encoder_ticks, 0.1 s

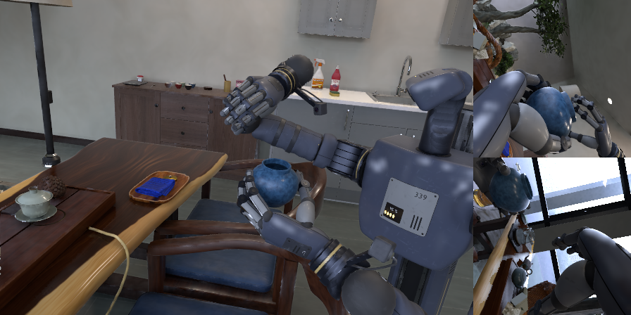R joints 111 51 -61 115 65 -82 10, 536 -197 1170, 67 -27 -69, 65 67 36, 96, tips 15 -12 123, 21 104 125, 4 107 125, -13 107 122, -27 102 104. L joints 52 10 -25 86 116 -41 52, 575 -39 1124, -41 -76 51, -88 47 0, 71, tips 15 -5 124, 21 -91 126, 4 -92 125, -12 -88 122, -27 -88 109. Torso joints 513. Camera 980 335 1352, -61 -72 -34, -78 62 7
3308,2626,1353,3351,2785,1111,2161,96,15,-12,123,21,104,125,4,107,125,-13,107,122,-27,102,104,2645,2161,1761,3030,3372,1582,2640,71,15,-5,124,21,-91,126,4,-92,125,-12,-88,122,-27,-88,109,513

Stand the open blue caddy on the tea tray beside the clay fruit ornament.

3323,2544,1350,3320,2782,1114,2137,96,15,-13,123,21,106,125,4,107,125,-13,106,121,-28,104,102,2646,2162,1760,3031,3372,1583,2642,57,17,-44,118,19,-70,125,5,-78,124,-11,-82,122,-27,-89,109,513
